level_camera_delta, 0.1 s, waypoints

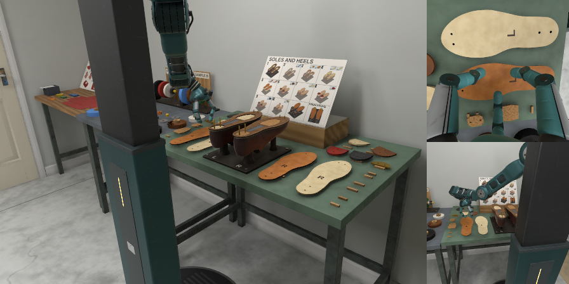R -77 463 1543, 10 96 -25, -98 6 -17, 54, tips 0 -35 153, 31 18 152, -31 18 152. Base. Camera 553, -2 35 94, 100 6 0

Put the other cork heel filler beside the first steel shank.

R500522500500500500501t500500500i500500500m500500500 B500500500
